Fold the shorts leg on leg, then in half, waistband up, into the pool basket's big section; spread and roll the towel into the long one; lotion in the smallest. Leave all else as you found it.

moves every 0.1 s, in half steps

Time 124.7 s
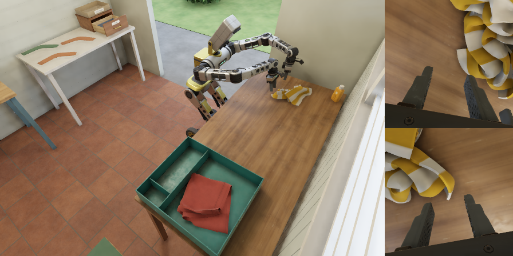C547 R643773597519597486439500421044e565726578 L672768625500600500464500407045e640718690

L507506502502506499500
hold
hold
hold
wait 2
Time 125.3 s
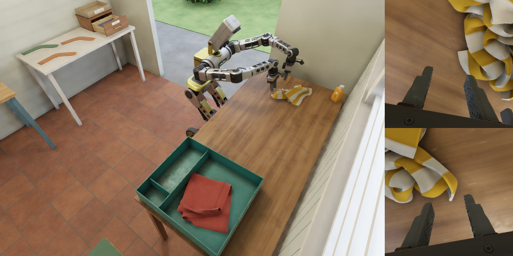C547 R644773597520597486440500420044e566726579 L672768625500600500463500407045e640718689

R502498499
hold
hold
hold
R500516500500500500493
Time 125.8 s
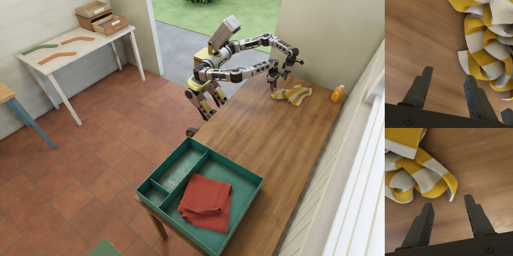C547 R644773597520597486440500420044e566726579 L672768625500600500463500407045e640718689

R498534501500500500487
R499542498
R499540498
R502534499
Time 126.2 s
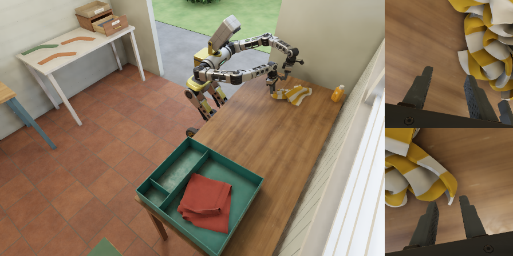C547 R644781597520597486440500420031e566730578 L672768625500600500463500407045e640718689

R502532499
R503530498
R503528498
R503528498
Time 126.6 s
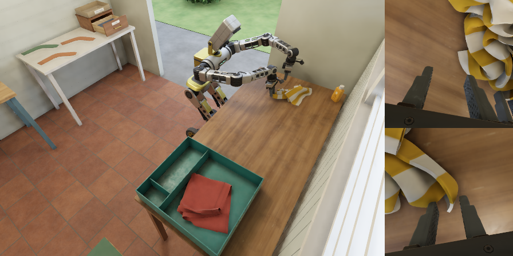C547 R644787596520597486440500420031e566733578 L672768625500600500463500407045e640718689

R503526498
R502518499
hold
hold
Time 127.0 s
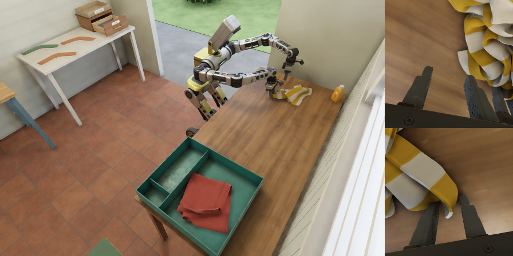C547 R645791596520597486440500420031e567735578 L672768625500600500463500407045e640718689

R500500500498500501470
hold
hold
hold
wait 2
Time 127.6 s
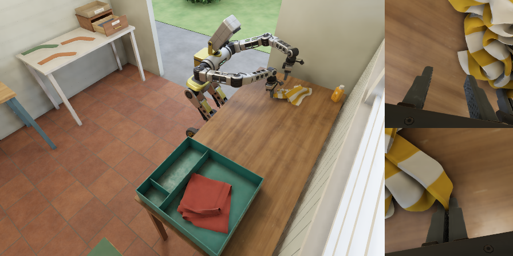C547 R645791596519597485440499420003e567735578 L672768625500600500463500407045e640718689

R499496498509500495500 L498508494498516501497
R498494497515500490500 L494516489498532501500
R495494494519500488500 L493520488500536500500
R495494497519500488500 L491520489500536500500
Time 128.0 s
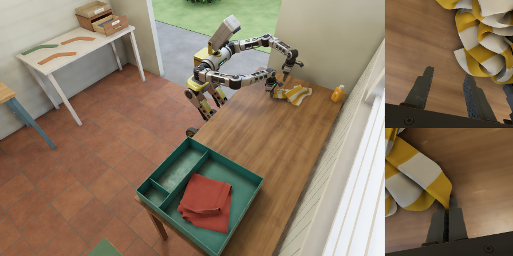C547 R644790595523597492440508420003e563736573 L671770623500600500449500414042e641720688

R495494497520500490500 L491522489500538500500e499504493
R495496497520500490500 L493522488500538500497
R495494497519500488500e474508467 L493520488500538500500
R496492495519500488500 L494520489500536500500
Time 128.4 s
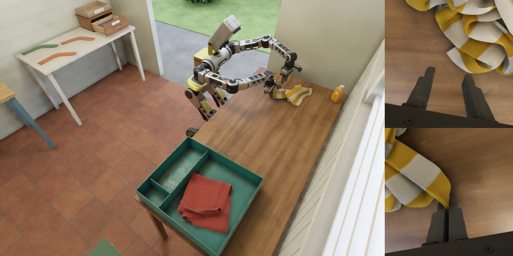C547 R643789595532594507442525423003e558738565 L670775621500600500425500434039e641721687

R495494497517498489500 L493520491500536500500
R493496495520498490500 L494524489500536500500
R493492495520498490500 L494528489498536501500
R494490492520498490500 L494536489498534501500
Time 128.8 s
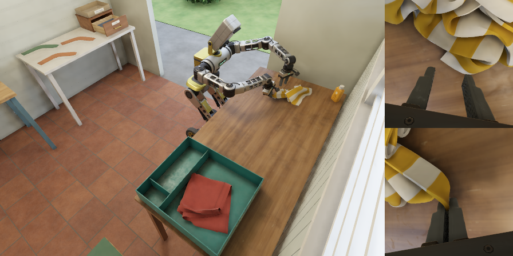C547 R642787593540590520445540427003e552742559 L668780618499600500410499457039e641724685

R493490495521498488500 L494540492500532500500
R493492495521498488500 L494538492500530500500
R495496497513500495500 L496524495500518500500
hold
